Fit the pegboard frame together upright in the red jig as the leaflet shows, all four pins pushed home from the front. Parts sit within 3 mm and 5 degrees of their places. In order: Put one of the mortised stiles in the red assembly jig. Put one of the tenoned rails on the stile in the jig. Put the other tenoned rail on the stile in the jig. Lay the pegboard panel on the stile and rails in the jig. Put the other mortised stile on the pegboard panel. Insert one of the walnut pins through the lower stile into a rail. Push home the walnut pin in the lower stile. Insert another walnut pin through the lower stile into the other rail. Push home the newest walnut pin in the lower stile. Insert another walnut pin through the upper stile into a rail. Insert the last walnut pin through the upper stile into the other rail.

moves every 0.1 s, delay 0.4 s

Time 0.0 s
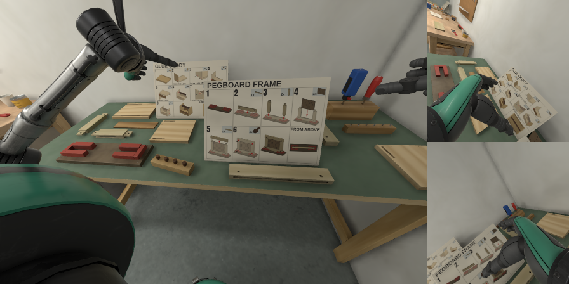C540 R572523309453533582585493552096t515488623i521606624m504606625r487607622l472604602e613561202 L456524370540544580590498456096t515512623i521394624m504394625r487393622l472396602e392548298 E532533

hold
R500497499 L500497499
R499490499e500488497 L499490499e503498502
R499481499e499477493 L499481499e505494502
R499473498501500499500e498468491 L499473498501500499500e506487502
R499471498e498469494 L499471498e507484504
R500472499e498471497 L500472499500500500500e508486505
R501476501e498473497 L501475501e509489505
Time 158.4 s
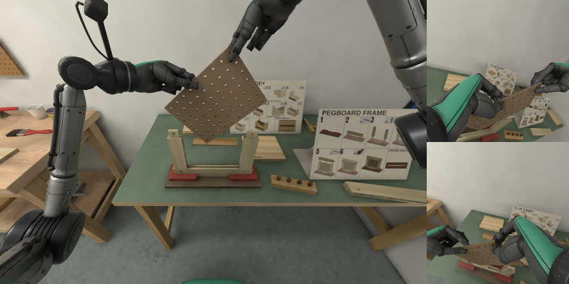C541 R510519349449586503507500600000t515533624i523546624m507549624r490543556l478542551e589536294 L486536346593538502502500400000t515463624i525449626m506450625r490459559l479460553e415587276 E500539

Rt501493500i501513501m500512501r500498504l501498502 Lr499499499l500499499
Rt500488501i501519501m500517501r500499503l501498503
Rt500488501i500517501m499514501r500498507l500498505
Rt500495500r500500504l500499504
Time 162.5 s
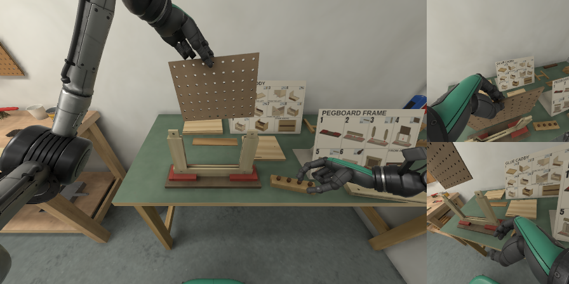C541 R567596310423563490494508599030t514524624i523569626m506570625r490540566l478539559e600590209 L497526354558582499499499400000t515463624i524450625m506450625r490457556l478458551e424553299 E500539

hold
hold
hold
L499498499
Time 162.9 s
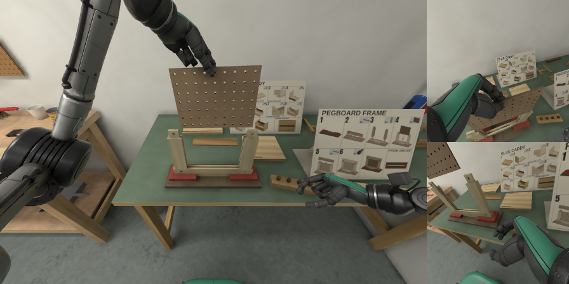C541 R569605307425566490495509599030t514524624i523569626m506570625r490540566l478539559e598591206 L497528351554584498499499400000t514463624i524450625m506450625r490457556l478458551e423553299 E500539

hold
hold
hold
L499501500501499501500
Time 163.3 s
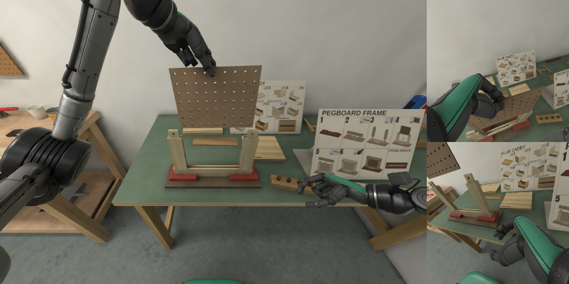C541 R569605307426566490495510599030t514524624i523569626m506570625r490540566l478539559e598591206 L497528351554584498499498400000t515463624i524450625m506450625r490457556l478458551e424553299 E500539

L498503499503498502500
L498504499504498503500
L498504499503498503500
hold
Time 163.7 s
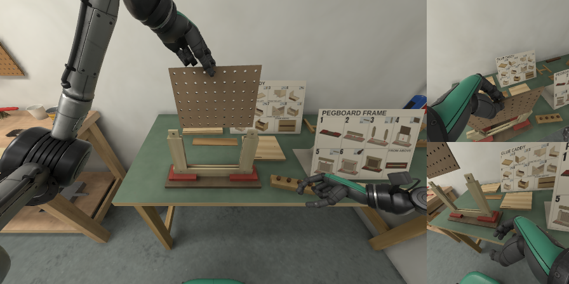C541 R569605307426566490495510599030t514524624i523569626m506570625r490540566l478539559e598591206 L497528351554584499499499400000t515463624i524450625m506450625r490457556l478458551e423553299 E500539

hold
hold
L500504500
L500508500
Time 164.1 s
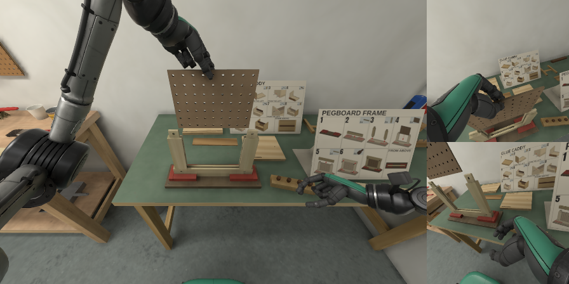C541 R569605307426566490495510599030t514524624i523569626m506570625r490540566l478539559e598591206 L496530351550586504502503400000t515463624i524450625m506450625r490457556l478458551e422554298 E500539

L500511500500499500500
L500512500
L500515500
L500516500
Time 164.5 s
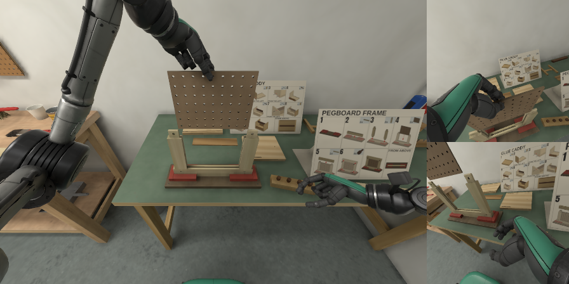C541 R569605307426566490495510599030t514524624i523569626m506570625r490540566l478539559e598591206 L496532351550586503502503400000t515463624i524450625m506450625r490457556l478458551e422555298 E500539

L500511500
hold
hold
hold
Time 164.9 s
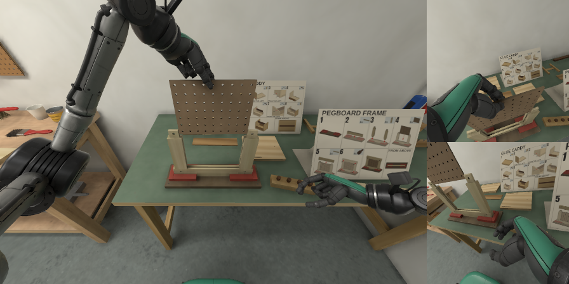C541 R569605307426566490495510599030t514524624i523569626m506570625r490540566l478539559e598591206 L496538351550586504503503400000t515463624i524450625m506450625r490457556l478458551e420559296 E500539

L499500499
L499502500
L499504500
L499504500
hold
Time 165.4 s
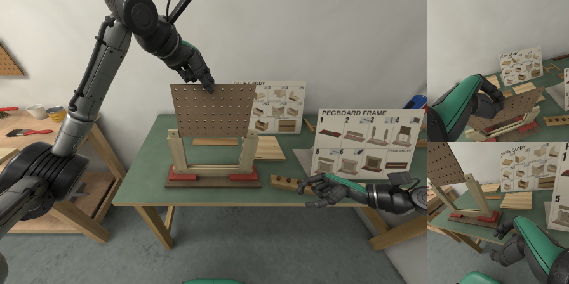C541 R569605307426566490495510599030t514524624i523569626m506570625r490540566l478539559e598591206 L496539351550586504503503400000t515463624i524450625m506450625r490457556l478458551e420560296 E500539

L500500500
hold
hold
L500505499
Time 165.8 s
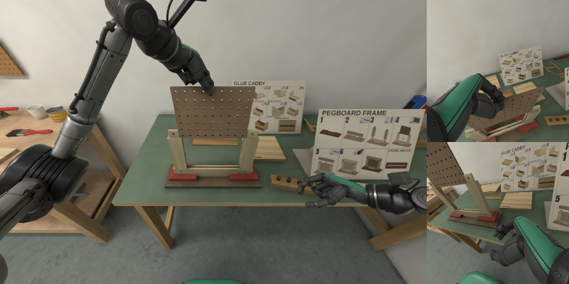C541 R569605307426566490495510599030t514524624i523569626m506570625r490540566l478539559e598591206 L496541351550586504503503400000t515463624i524450625m506450625r490457556l478458551e419561295 E500539

L499512498
L499523498500501500500
L499531499
L500537499
L500538500
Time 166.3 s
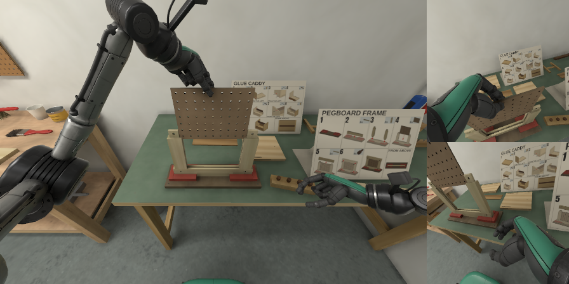C541 R569605307426566490495510599030t514524624i523569626m506570625r490540566l478539559e598591206 L496543351550586504503503400000t515463624i524450625m506450625r490457556l478458551e419563294 E500539

L500538499
L499538499500500499500
L500537499
L500537500
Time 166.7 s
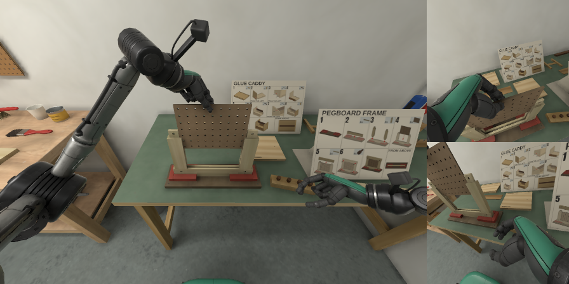C541 R569605307426566490495510599030t514524624i523569626m506570625r490540566l478539559e598591206 L496557351550586504502503400000t514463624i524450625m506450625r490457556l478458551e415571289 E500539

L500533500
L500528500
L500520499
L499514499
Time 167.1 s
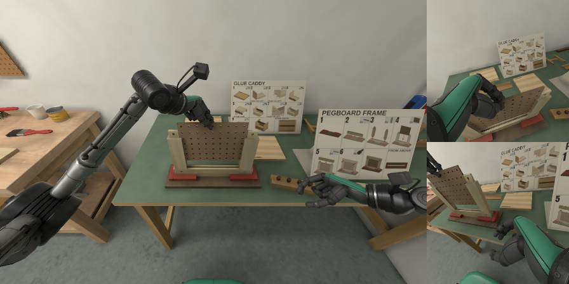C541 R569605307426566490495510599030t514524624i523569625m506570625r490540566l478539559e598591206 L496573351551586504502503400000t515463624i524450625m506450625r490457556l478458551e413578282 E500539

L500507499
hold
hold
L500501500t503478492i496511496m499511494
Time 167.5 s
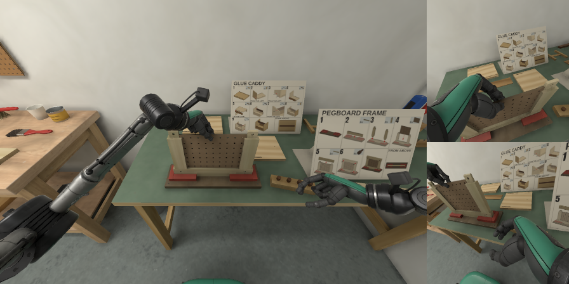C541 R569605307426566490495510599030t514524624i523569626m506570625r490540566l478539559e598591206 L496582351551586504502503400000t514463624i524450625m506450625r490457556l478458551e411582278 E500539

Lt500501500i500501500m500501500
Li500499500m500499500
Lt501501500i501498500m501499500
Lt500500499i500497500m500498500
Lt500502500i500497500m500497500
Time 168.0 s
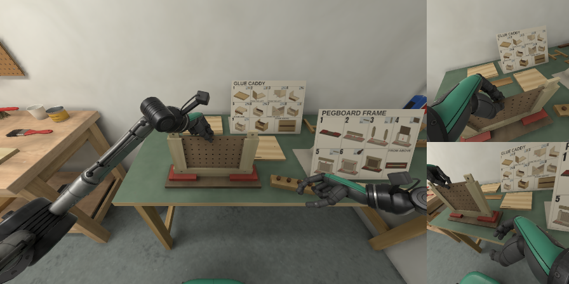C541 R569605308426566490495509599030t514524624i523569626m506570625r490540566l478539559e598591206 L496583351551586504502503400000t514464624i523450626m505449625r490457556l478458551e411582278 E500539

Lt500507499i500489499m500489499r500502503l501502502
Lt500509500i500487500m500486499r500503504l501503503
Lt500505500i500489500m500489500r500502507l501502506
Ll500501505
